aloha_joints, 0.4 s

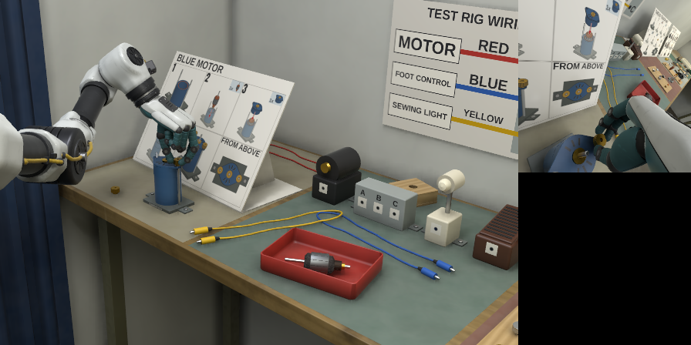R joints 64 -1 43 -39 -106 87, 624 -325 978, 0 0 -100, -11 -99 0, 12, tips 13 32 124, 24 60 125, 6 58 125, -10 41 58, -21 39 53. Torso joints 329. Base. Camera -664 -590 1477, 92 7 -38, 8 -100 2
[1.124, -0.020, 0.759, -0.679, -1.856, 1.512, 0.12, 0.013, 0.032, 0.124, 0.024, 0.060, 0.125, 0.006, 0.058, 0.125, -0.010, 0.041, 0.058, -0.021, 0.039, 0.053, 0.329, 0.000, 0.000, 0.000]

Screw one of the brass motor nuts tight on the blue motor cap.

[1.183, -0.019, 0.643, -0.670, -1.871, 1.622, 0.17, 0.013, 0.029, 0.124, 0.024, 0.063, 0.125, 0.006, 0.062, 0.124, -0.010, 0.041, 0.059, -0.021, 0.040, 0.054, 0.329, 0.000, 0.000, 0.000]
